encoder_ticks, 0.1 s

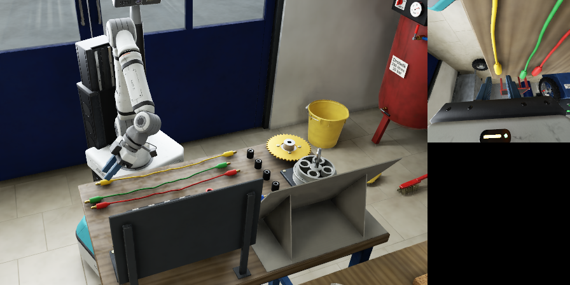R joints 21 -6 131 -48 64 -65, 307 -254 46, -23 -63 -74, 94 -34 1, 31. Torso joints 301. Base. Camera 1393 -790 1030, -59 55 -59, 67 74 3
2285,1976,3541,1503,2778,1307,31,301,0,0,2048

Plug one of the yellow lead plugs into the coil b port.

2297,2001,3566,1478,2739,1344,31,301,0,0,2048
